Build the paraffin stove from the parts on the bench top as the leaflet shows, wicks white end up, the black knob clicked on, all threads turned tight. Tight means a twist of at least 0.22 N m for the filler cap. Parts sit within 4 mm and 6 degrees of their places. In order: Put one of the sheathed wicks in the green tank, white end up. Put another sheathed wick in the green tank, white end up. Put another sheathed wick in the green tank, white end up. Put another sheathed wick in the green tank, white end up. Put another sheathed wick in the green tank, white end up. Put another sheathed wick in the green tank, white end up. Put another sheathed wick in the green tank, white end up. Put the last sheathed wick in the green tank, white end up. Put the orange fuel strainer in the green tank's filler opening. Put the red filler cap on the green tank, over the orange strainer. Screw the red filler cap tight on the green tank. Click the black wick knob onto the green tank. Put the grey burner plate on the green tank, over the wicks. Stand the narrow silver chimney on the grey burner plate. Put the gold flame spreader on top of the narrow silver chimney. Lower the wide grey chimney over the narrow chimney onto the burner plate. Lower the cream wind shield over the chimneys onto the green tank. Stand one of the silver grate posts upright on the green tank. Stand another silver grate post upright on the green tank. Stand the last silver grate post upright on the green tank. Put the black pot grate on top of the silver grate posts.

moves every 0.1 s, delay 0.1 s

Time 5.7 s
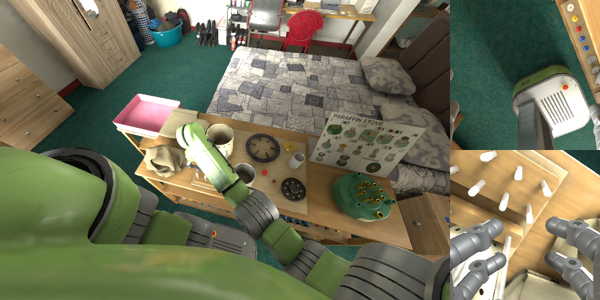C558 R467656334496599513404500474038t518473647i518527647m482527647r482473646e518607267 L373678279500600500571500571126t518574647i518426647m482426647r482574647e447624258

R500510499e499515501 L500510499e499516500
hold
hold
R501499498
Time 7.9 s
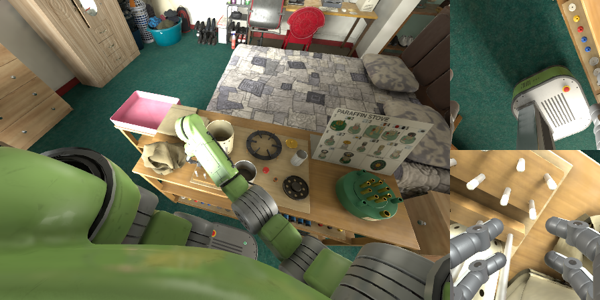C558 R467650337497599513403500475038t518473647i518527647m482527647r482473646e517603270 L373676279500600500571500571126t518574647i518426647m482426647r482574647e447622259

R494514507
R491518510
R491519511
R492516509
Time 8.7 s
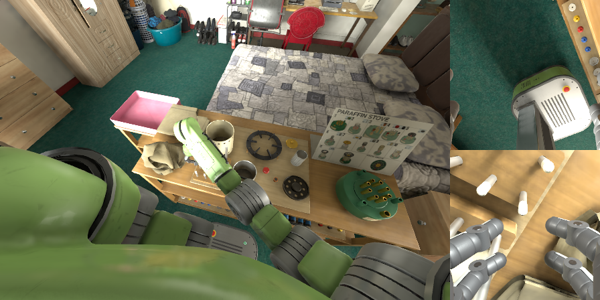C558 R462661343497599513403500475038t518473647i518527647m482527647r482473646e513604275 L373676279500600500571500571126t518574647i518426647m482426647r482574647e447622258

R502510498t500503500i500497500m500497500r500502500
R502520498t500505500i500494500m500494500r500504500
R502523499t500505500
R501518499t500505500i500494500m500494500r500504500
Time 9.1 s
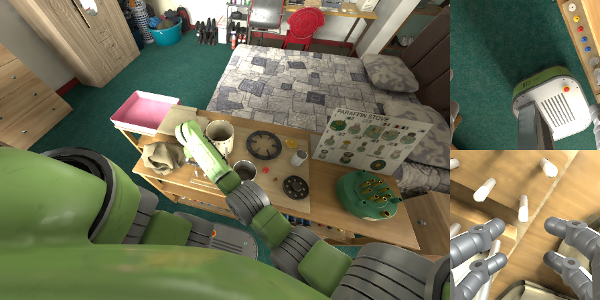C558 R462664343497599513403500475035t518475647i518526647m482526647r482474646e513606275 L373676279500600500571500571126t518574647i518426647m482426647r482574647e447622259

R501511499t500505500i500494500m500494500r500504500
Rt500505500i500494500m500494500r500504500
Rt500505500i500494500m500494500r500504500
Rt500505500i500494500m500494500r500504500
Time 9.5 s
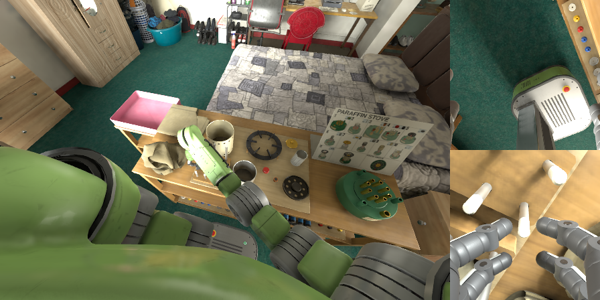C558 R462671343497599513403500475019t518482647i518517647m482517647r482479646e513608275 L373676279500600500571500571126t518574647i518426647m482426647r482574647e447622258

Rt500505500i500494500m500494500r500504500
Rt500505500i500494499m500494499r500504500
Rt500505500i500494499m500494499r500504500
Rt500500499i500499500m500495500r500504501
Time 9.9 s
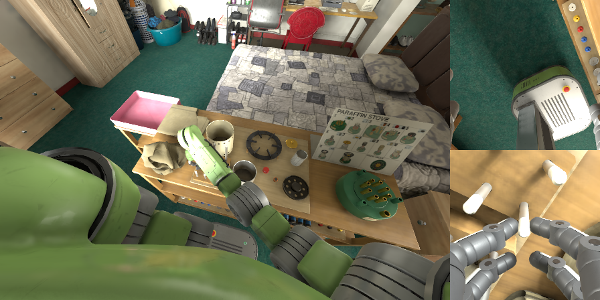C558 R462671343496599513403500475008t518488647i518511647m482511647r482484646e513608275 L373676279500600500571500571126t518574647i518426647m482426647r482574647e447622259

Rt500499499m500495500r500504500
Ri500499499r500505500
Rr500506500
hold
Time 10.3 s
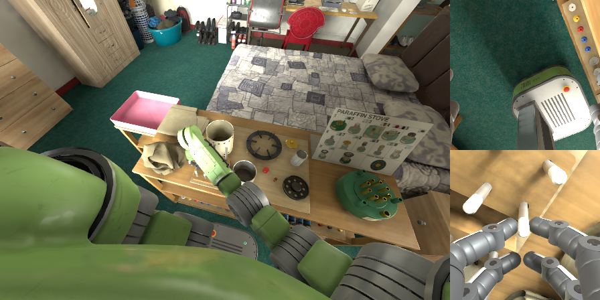C558 R462671343496599513403500475008t518487646i518511647m482506647r482488647e513608275 L373676279500600500571500571126t518574647i518426647m482426647r482574647e447622259

Rr500505500
Rt500502499i500495498m500496498r500504498
Rt500506498i500490496m500490495r500509495
Rt500505498i500492497m500491496r500507496
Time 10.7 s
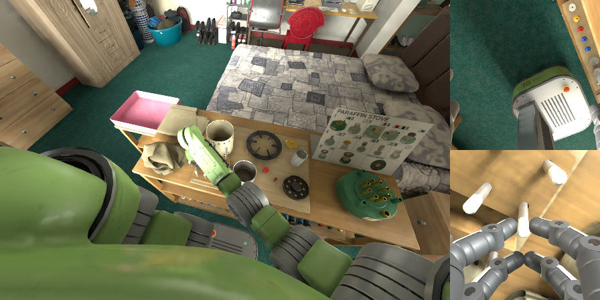C558 R462671343496599513403500475008t518487646i518511647m482505647r482492647e513608275 L373676279500600500571500571126t518574647i518426647m482426647r482574647e447622259

hold
Rr500507497
hold
hold
R500487499
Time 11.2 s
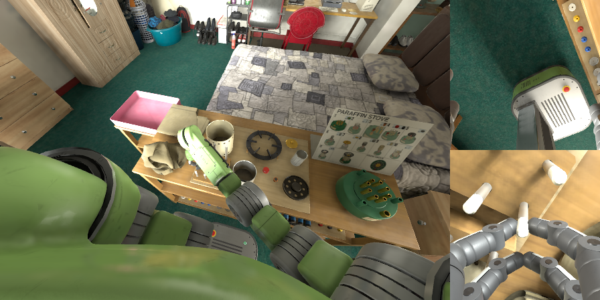C558 R462671343496599513403500475006t518488646i518509646m482504646r482492646e513608275 L373676279500600500571500571126t518574647i518426647m482426647r482574647e447622259

R500473499
R501460498t500506498i500492497m500491496r500508496
R502454498t500507497i500491496m500490495r500510495
R504449499t500508497i500489496m500488495r500512495e499476503 Le499501500
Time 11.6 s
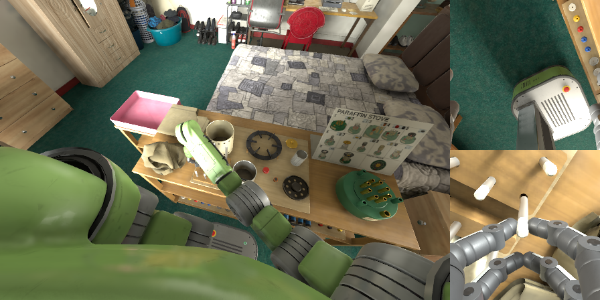C558 R462663343496599514403500474006t518488646i518509646m482504646r482492646e513605275 L373676279500600500571500571126t518574647i518426647m482426647r482574647e447622258

R509451498t500509497i500487495m500487494r500513494
R525459497t500510496i500486494m500485493r500515493
R542471495i500485493m500484492r500516493
R557486493t500511495i500484492r500517492
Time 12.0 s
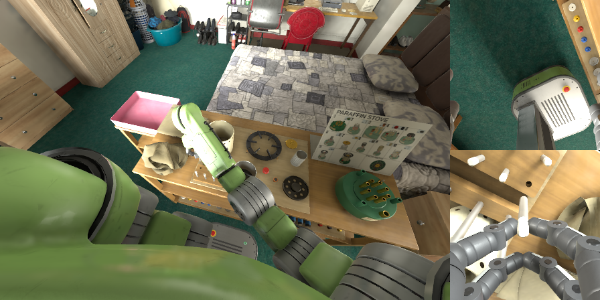C558 R467642343496599514403500474005t518489646i518509646m482503646r482492646e516598274 L373677279500600500571500571126t518574647i518426647m482426647r482574647e447623259

R566498492
R570506492i500484493
R570507492
R570508491
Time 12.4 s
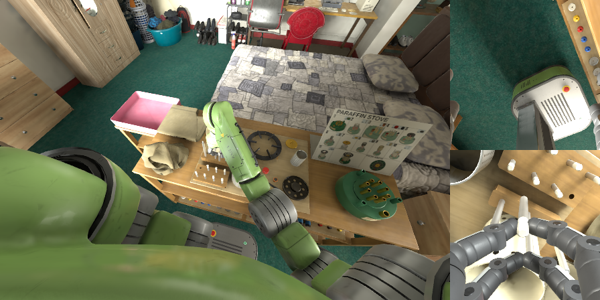C558 R493639340495599514403499474004t518489646i518509646m482503646r482492646e529602267 L373677279500600500571500571126t518574647i518426647m482426647r482574647e447623259

R570507491e527511481
R570506490e524511482
R571505489e521511484 Le501498500
R571503487e519507484
